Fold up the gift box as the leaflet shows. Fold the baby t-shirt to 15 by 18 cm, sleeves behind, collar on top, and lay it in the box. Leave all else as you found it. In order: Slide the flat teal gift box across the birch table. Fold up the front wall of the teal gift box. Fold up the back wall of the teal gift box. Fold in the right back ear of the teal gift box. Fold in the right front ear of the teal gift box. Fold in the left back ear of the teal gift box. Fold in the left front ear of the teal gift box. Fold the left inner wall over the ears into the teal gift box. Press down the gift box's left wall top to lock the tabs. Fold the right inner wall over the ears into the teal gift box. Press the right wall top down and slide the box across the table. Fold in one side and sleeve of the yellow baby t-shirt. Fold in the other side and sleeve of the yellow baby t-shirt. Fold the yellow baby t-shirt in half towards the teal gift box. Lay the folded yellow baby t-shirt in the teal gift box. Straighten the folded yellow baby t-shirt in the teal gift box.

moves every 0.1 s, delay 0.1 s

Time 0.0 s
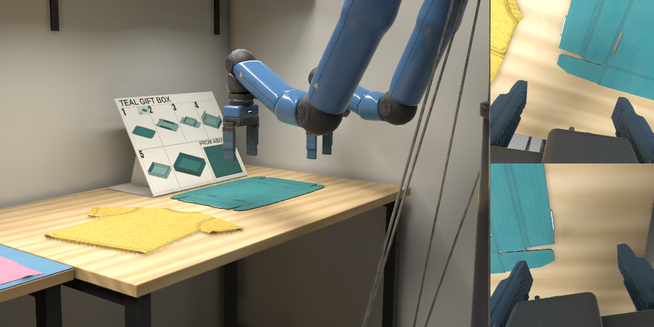C509 R558582779500600500553500585094e603539714 L499570691500600500552500585094e542535628

hold
L500500501501501500500
L499500504502504501500
L498500507503507501500
L497500510504509501495
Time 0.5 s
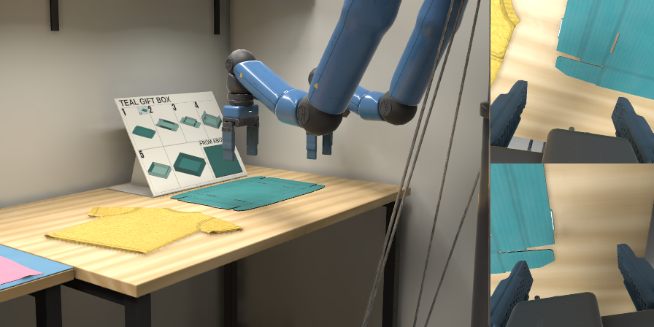C509 R558583779500600500553500585094e603539714 L499570693499600502556499583094e542535628

L497500512505510502500
L496501514506512502500
L497502515506513502500
L497502515506514502496
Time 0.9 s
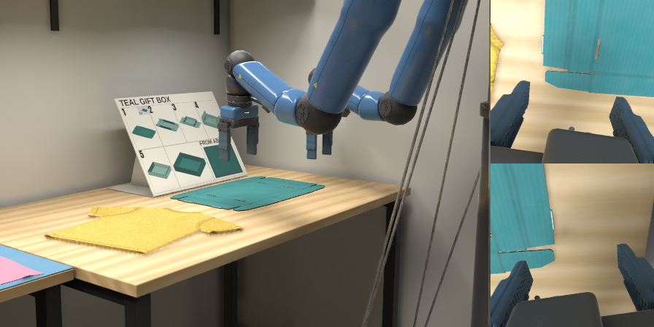C509 R558583779500600500553500585094e603539714 L498570698498599510569494572089e542534629

L497502515507514502500
L498503514507514502500
L499504514506513502500
L499505515506513502495
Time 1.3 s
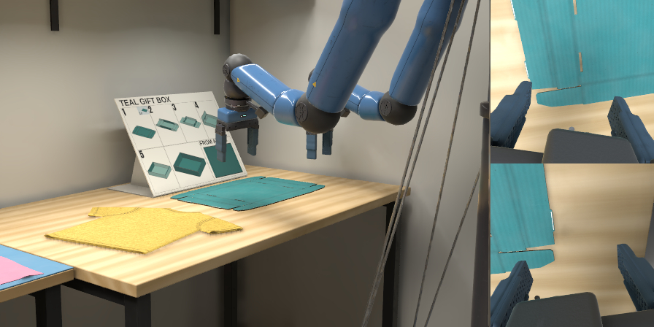C509 R558583779500600500553500585094e603539714 L497572705498598520583490554085e541534629

L499505515507514502500
L499505514507514502500
L500506514507513502500
L501507515507513502496
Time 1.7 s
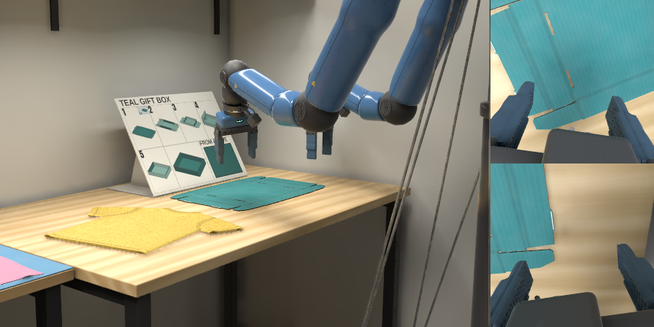C509 R558583779500600500553500585094e603539714 L496574712501595530593488534080e541533630

L501507514506514502500
L501507514506514503500
L502508514507513502500
L503509514507513502495
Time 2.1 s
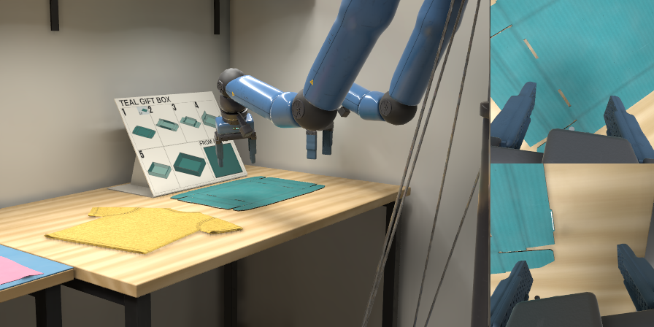C509 R558583779500600500553500585094e603539714 L497578718505592538599490513076e540532631

L502509514507514502500
L503509514507514502500
L503510513506513502500
L503511513506513502496
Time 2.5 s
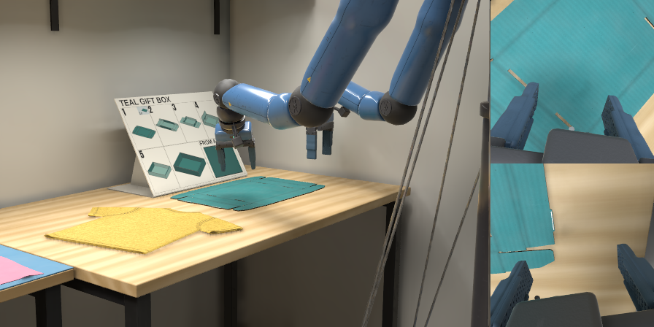C509 R558583779500600500553500585094e603539714 L498582724511588546599492491071e538531632

L504511513507514502500
L504511513507514502500
L504512513506512502500
L504514513505511502500
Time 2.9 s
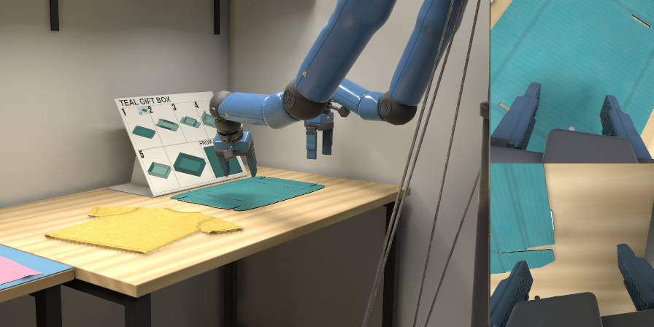C509 R558583779500600500553500585094e603539714 L499588731519584551595497469067e535527636

L504518512504508501500
L504521510502503501497
L503520507500500501497
L502516505500499500497
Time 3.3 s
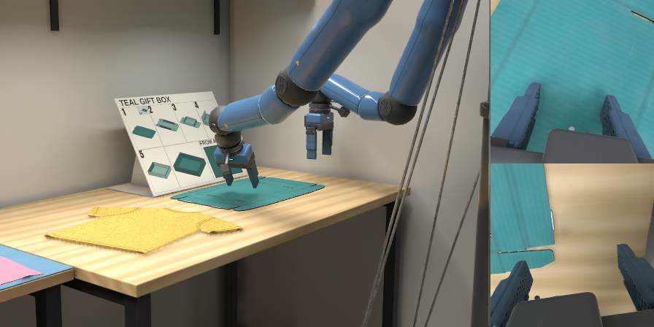C509 R558583779500600500553500585094e603539714 L501596735523582553592500461067e531520642

L501509503500499500497
L501504501
hold
hold
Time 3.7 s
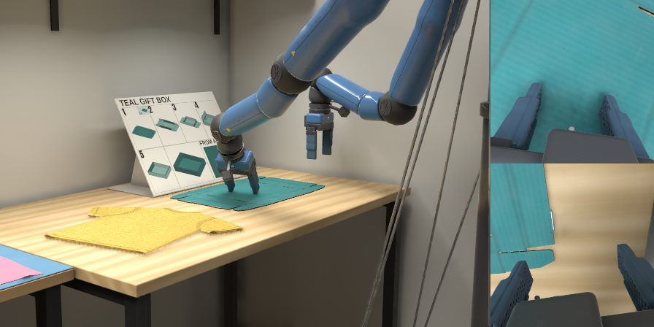C509 R558583779500600500553500585094e603539714 L502600737522582553592500461064e529514647

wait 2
L500501499
L500503499
L500504499
L500505499e494485509
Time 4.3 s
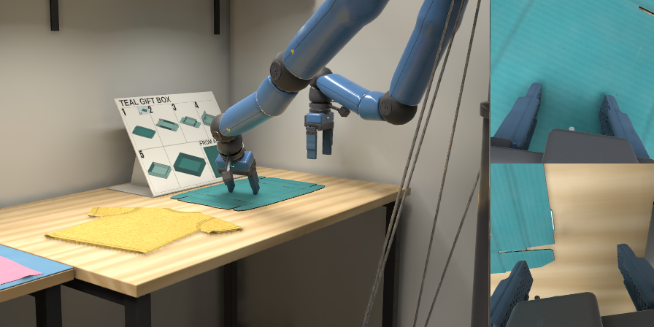C509 R558582779500600500553500585094e603539714 L502600737522582553592500462064e528513648

hold
hold
hold
hold
R499501497500497500500 L501505498e503508496
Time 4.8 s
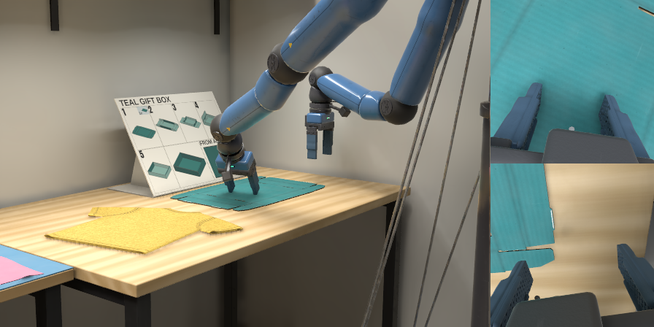C509 R559582779500600500553500585094e603538714 L502600737522582553592500462064e526509650

R498502493500494500500 L502506497e507515491
R497503488500492500500 L504506496e509520488
R496503484500489500500 L506506494e511522486
R496503481501487500500 L508506492e511521486
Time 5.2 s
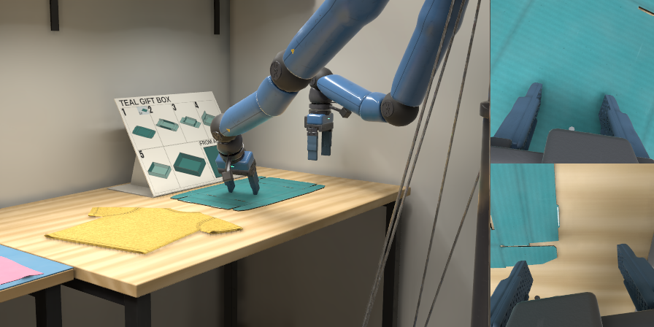C509 R558583776500600500546500589094e603540712 L502600736522582553592500462064e529514647

R497504479501486500500 L509506491e510518487
R497505479501485500500 L509506491e510517487
R496505479500484500500 L508506491
R495504479500484500500 L508506491
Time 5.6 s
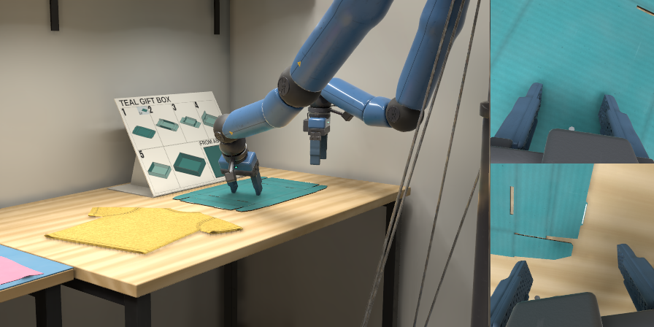C509 R556585767500600502526498597094e606542705 L504600734522582554592500462063e533522642

R495504479501485500500 L508506491499501500500
R496505478501485500500 L508506491
R496505478500485500500 L508505491
R497505479500485500500 L509505491
